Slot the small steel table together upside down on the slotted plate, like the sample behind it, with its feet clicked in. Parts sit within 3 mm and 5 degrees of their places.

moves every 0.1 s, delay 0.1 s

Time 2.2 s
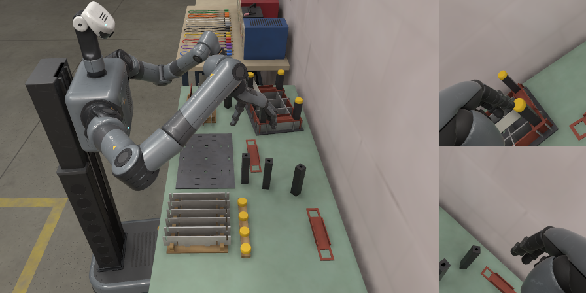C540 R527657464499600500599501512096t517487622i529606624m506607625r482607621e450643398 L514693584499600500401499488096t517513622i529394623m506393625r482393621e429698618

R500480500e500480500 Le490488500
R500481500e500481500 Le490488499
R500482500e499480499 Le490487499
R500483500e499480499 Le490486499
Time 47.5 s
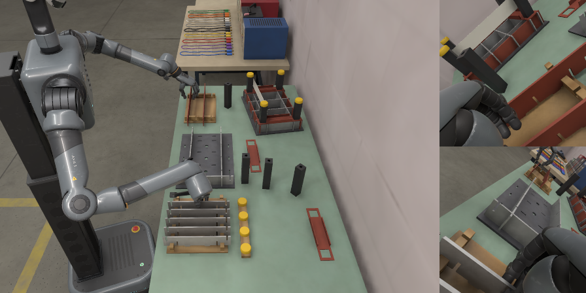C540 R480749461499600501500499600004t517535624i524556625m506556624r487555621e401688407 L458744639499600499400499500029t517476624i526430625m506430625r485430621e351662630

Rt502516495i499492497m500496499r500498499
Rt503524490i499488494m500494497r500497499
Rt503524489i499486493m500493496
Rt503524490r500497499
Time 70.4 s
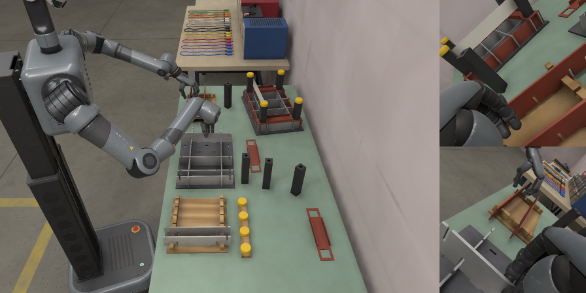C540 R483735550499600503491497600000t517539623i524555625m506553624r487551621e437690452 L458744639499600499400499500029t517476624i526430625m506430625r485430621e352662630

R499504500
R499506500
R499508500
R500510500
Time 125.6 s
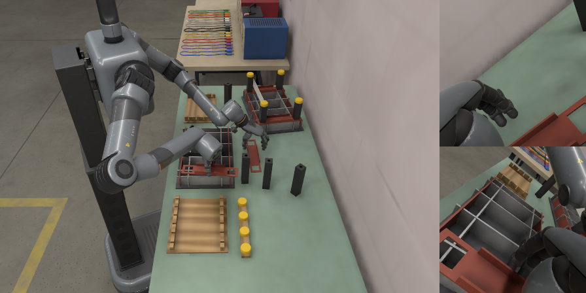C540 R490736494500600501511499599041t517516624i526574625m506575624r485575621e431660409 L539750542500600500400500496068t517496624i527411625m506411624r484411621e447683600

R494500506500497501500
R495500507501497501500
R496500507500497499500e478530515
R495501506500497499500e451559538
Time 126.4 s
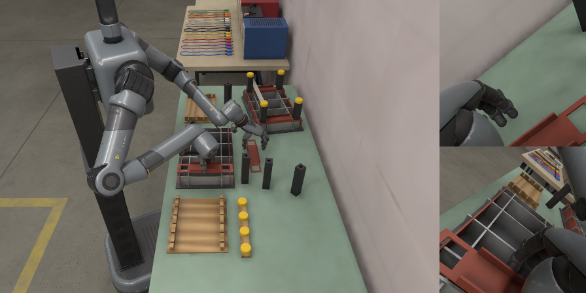C540 R484738501499600502501498600041t517516624i526574625m506575624r485575621e416681424 L538750542500600500400500496068t517496624i527411625m506411624r484411621e447683600

hold
hold
hold
hold
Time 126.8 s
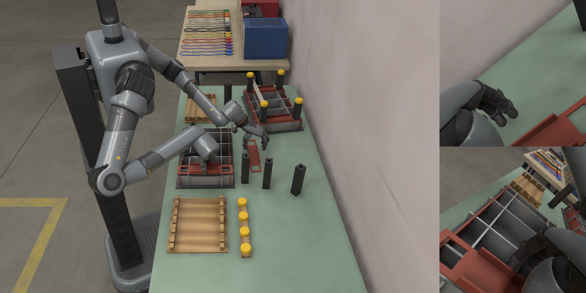C540 R485740501499600502500498600041t517516624i526574625m506575624r485575621e416682425 L539750542500600500400500496068t517496624i527411625m506411624r484411621e447683600

hold
hold
L500500501
L500500501500499500500
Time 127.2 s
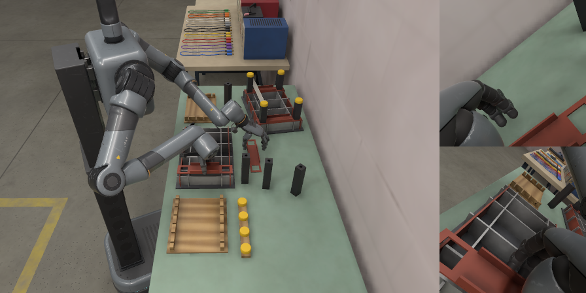C540 R485740501499600502500498600041t517516624i526574625m506575624r485575621e416682425 L539750542500600500400500496068t517496624i527411625m506411624r484411621e447683600

hold
hold
R500504501499499501500m500486496
R501508501498499501500
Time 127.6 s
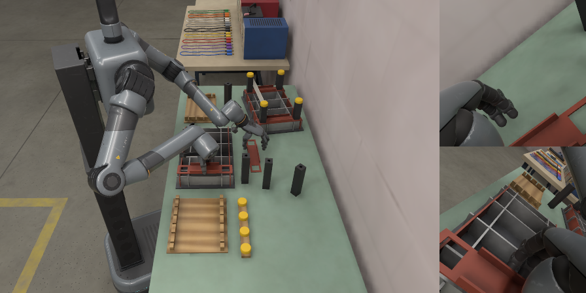C540 R484740501499600502500498600041t517516624i526574625m506575624r485575621e416682425 L539750542500600500400500496068t517496624i527411625m506411624r484411621e447683599

R501507501
R500504500
R499503500
R499504500
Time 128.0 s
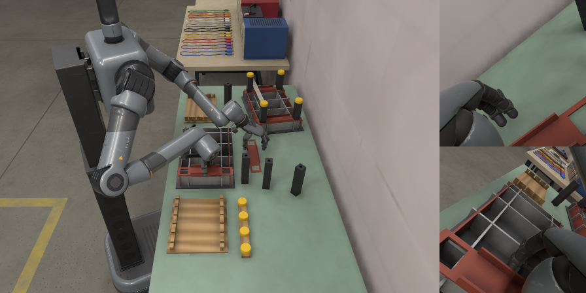C540 R485743501498600500499500600041t517516624i526574625m506575624r485575621e418683425 L539751542500600500400500496068t517496624i527411625m506411624r484411621e447683599

R500504500
R500503500
hold
hold
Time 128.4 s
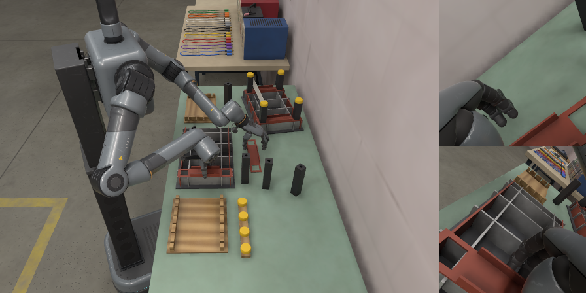C540 R485745501498600500499500600041t517516624i526574625m506575624r485575621e418683426 L539751542500600500400500496068t517496624i527411625m506411624r484411621e447683599

hold
L499509500t500494500i500505500m500505500r500505500
L498517500500501500500
L498519500t500495500i500505500m500505500r500505500
L500515500t500495500i500505500m500505500r500505500
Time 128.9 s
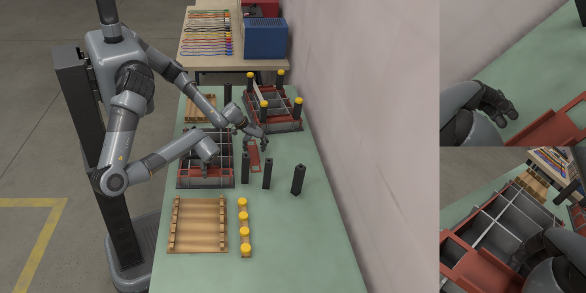C540 R485745501498600500499500600041t517516624i526574625m506575624r485575621e418683426 L538754542500600500400500496060t517492624i527415625m506414624r484415621e446684598

L500511500i500505500m500505500r500505500
L499507500t500496500i500505500m500505500r500505500
Lt500496500i500505500m500505500r500505500
Lt500496500i500505500m500505500r500505500
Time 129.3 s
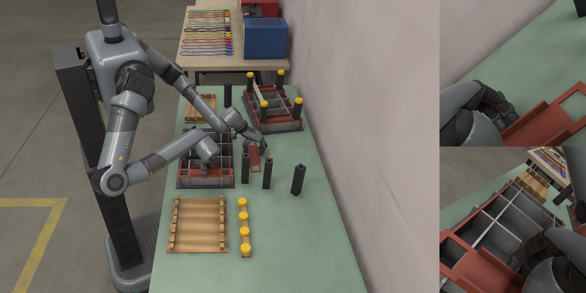C540 R485745501498600500499500600041t517516624i526574625m506575624r485575621e418683426 L538759542500600500400500496050t517487624i526421625m506420624r485421621e445685596

Lt500496500i500505500m500505500r500505500
Lt500493500m500501500r500501500
Lt501476496i499511498m500505499r500503499
Lt503462489i499519495m500509497r500505499
Lt504459486i498522494m500511496r500506499
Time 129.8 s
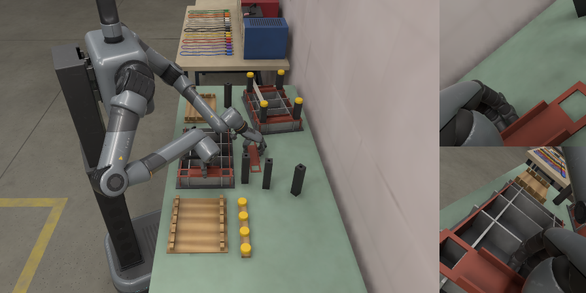C540 R485745501498600500499500600041t517516624i526574625m506575624r485575621e418683426 L538759542500600500400500496043t517484624i526425625m506424625r485424621e445685596

Lt504458485i498524493m500514496
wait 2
R500500500t503532492i499482496m500489497r500496500 L500492500
R500499500t501511498i500494499m500496499r500499500 L500483500
Rt500499500i500501500m500501500r500501500 L498474501500502500500e503492516
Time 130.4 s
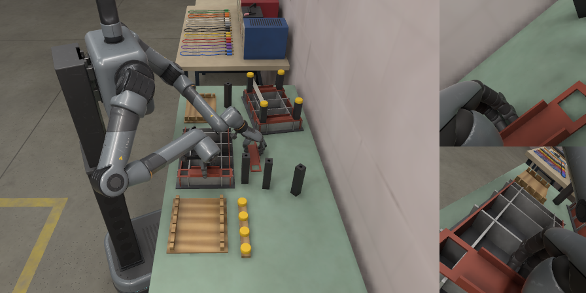C540 R485745501498600500499500600042t517516624i526574625m506575624r485575621e418683426 L538758542500600500400500496041t516482624i526425625m506424624r485424621e445685596

R500500500t500499500i500501500r500501500 L494469504500505500500e501490524
Rt500499500i500502500m500502500r500502500 L487467508500511500500e496488533
R499499500t500499500i500502500m500502500r500503500 L481469511500516500500e492487538
R499496500t500495500i501506500m500506500r499506500 L478474513500518500500e490485539
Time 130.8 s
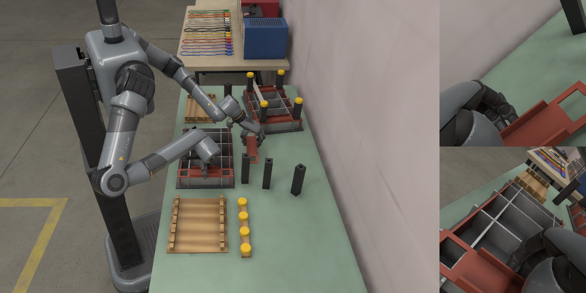C540 R485745501498600500499500600047t517513624i526577625m506577624r485577621e418683426 L534745544500600500400500508041t516482624i526425625m506424624r485424621e445681606

R500491500t500491499i501510500m500511500r499510500 L477479513500519501500
R502481500t500494500i501507500m500508500r499507500 L477486512500519501500
R505473499t500498500m500503500e503499498 L478492512500519500500
R517467498500501500500t500501500e506512509 L478496512499519500500
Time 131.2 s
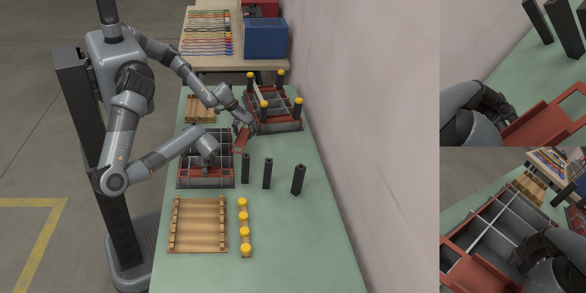C540 R485739501499600500499500600064t517506623i527585625m506586624r484586621e418683425 L525738550500600500406500534041t516482624i526425625m506424624r485424621e440675621

R530464497500502500500e517520515 L478497513499519501500
R539464496500503500500t500501500e532518510 L478498513500519501500
R544467495500503500500e542512505 L478499513500519500500t506459485
R547473495500503500500e547508504 L478499512500519500500
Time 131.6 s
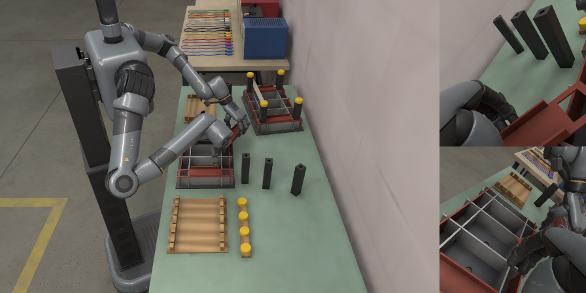C540 R499724500499600500503500600062t517507623i527585625m506586624r484586621e426689428 L515738555500600499419500559041t516482624i526425625m506424624r485424621e436667632

R549481495500503500500e547505506 L478498512500519501500
R552494495500503500500e544504508 L478497512500519501500
R553504494500503499500 L478497513500519500500
R554505495500504499500 L478498513500519500500
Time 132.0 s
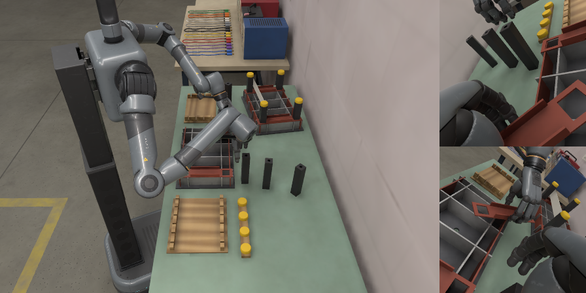C540 R520718498498600500506500600062t517507623i527585625m506586624r484586621e445691431 L505737560499600499439500579041t518482624i526425625m506425624r485425621e434656639

R552502495500504499500 L478498512500519500500
R545501495500503499500 L478497512500519500500
R536501496500502499500 L477497513500519501500
R528500497500502499500 L477498513501518501500e495488505
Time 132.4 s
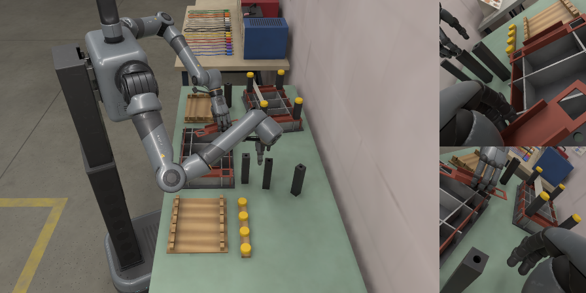C540 R541720496498600500511500599062t517507623i527585625m506586624r484586621e462690435 L496737566500600499464501593041t518483624i526425625m506425624r485425621e433646642

R521500498 L477498512500519500500e493493505
R511500498500501499500 L477500512500519500500e493497504
L479503512500518501500e494500503
L485508508500513501500
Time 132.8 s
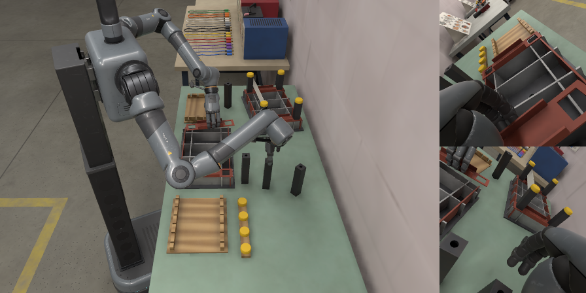C540 R549720495499600501513500599062t517507623i527585625m506586624r484586621e469689438 L486737571500600499490501600041t518483624i526425625m506425624r485425621e429642645

L492512505500507501500
L496509502
hold
Lt503459485r500506499
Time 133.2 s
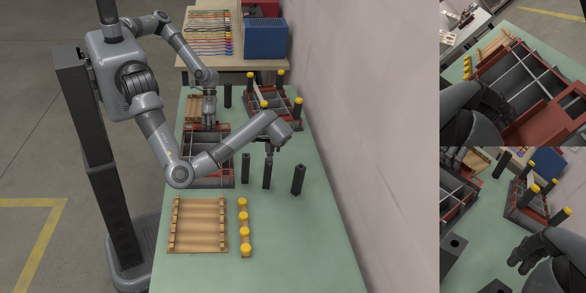C540 R549720495499600501513500599062t517507623i527585625m506586624r484586621e469689438 L483741573499600499500501600041t518483624i526425625m506425624r485425621e429645645

hold
L500500500
L500504499500502499500
L499507498501503499500
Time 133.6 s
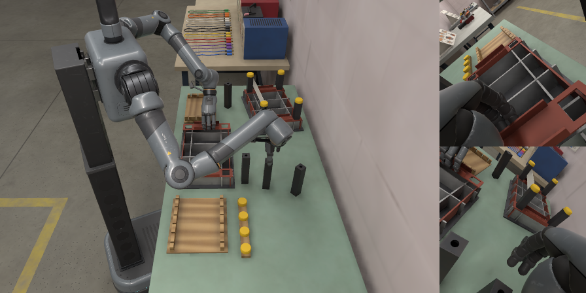C540 R549720495499600501513500599062t517507623i527585625m506586624r484586621e469689438 L483741573499600499500501600041t517483624i526425625m506425624r485425621e429645645

L499507499501502500500
L500504500
L500503500
L500504500
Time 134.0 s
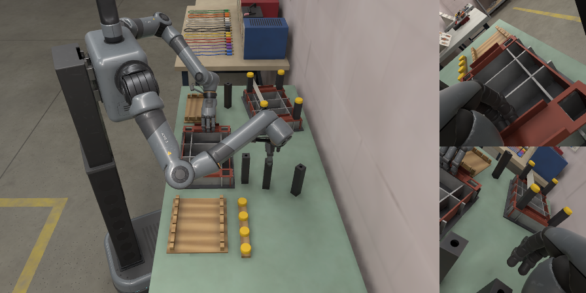C540 R549720495499600501513500599062t517507623i527585625m506586624r484586621e469689438 L483744573499600500503500600041t517483624i526425625m506425624r485425621e430647644

L500504500
L500503500
hold
hold
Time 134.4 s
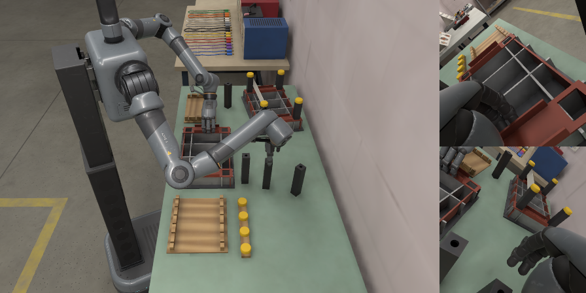C540 R549720495499600501513500599062t517507623i527585625m506586624r484586621e469689438 L483746573499600500503500600041t517483624i526425625m506425624r485425621e430648643

R499509500t500503500i500497500m500497500r500497500
R499518500t500506500i500495500m500495500r500495500
R499521500m500495500
R499518500t500505500i500495500m500495500r500495500
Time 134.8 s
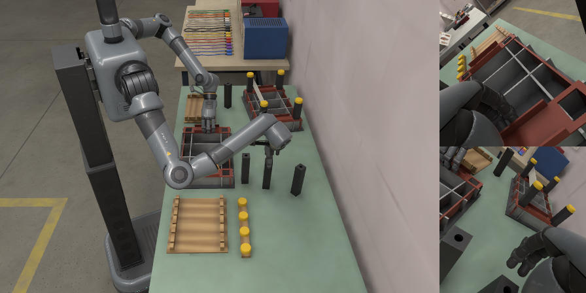C540 R548725495499600500513500599054t517511623i527582625m506582625r484582621e468690438 L483746573499600500503500600041t517483624i526425625m506425624r485425621e430648643

R499512500t500504500i500495500m500495500r500495500
R499507500t500504500i500495500m500495500r500495500
Rt500504500i500495500m500495500r500495500
Rt500504500i500495500m500495500r500495500
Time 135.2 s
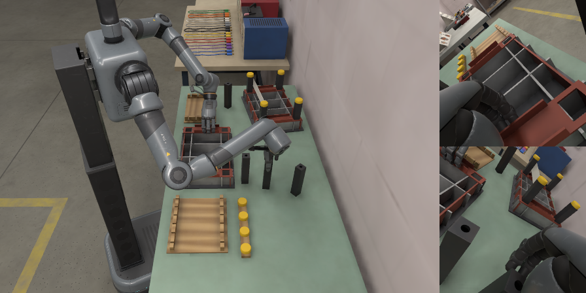C540 R548730495499600501513500599044t517516623i526576625m506576625r485577621e467691439 L483746573499600500503500600041t517483624i526425625m506425624r485425621e430648643

Rt500504500i500495500m500495500r500495500
Rt500504500i500495500m500495500r500494500
Rt500504500i500495500m500495500r500494500
Rt500504500i499495500m500495500r501494500
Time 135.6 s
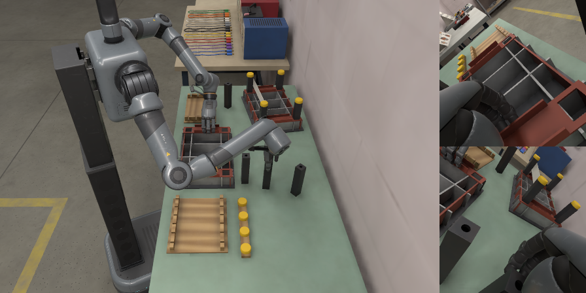C540 R548729495499600501513500599033t517521624i526570625m506570625r485570621e466691439 L483746573499600500503500600041t517483624i526425625m506425624r485425621e430648643

Rt500504500i499495500m500495500r501494500
Rt500501500i499494500m500499500r501494500
R500500500t500508499i500496499m500498499
Rt502524494i499489496m500494498
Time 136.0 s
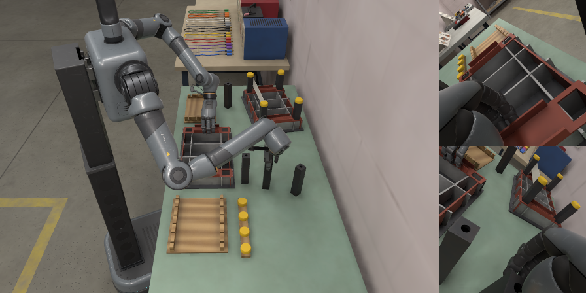C540 R548729495499600501513500599027t517522624i525565625m506566625r486562621e466691439 L483746573499600500503500600041t517483624i526425625m506425624r485425621e430648643

Rt504537486i499481492m500490496
Rt505539483i498478491m500488495
Rt505539483i498475490m500485494r500499500
R501500501m500484494r500498500
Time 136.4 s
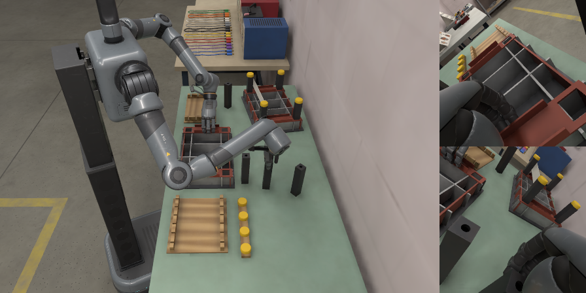C540 R548730495499600501513500599023t516526623i525566625m506567625r486561621e467691439 L483746573499600500503500600041t517483624i526425625m506425624r485425621e430648643

hold
Rt507538483
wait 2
R499493500 Lt502478496i499512498m500507499r500503500
R499485499 Lt500499500i500501500m500501500r500501500
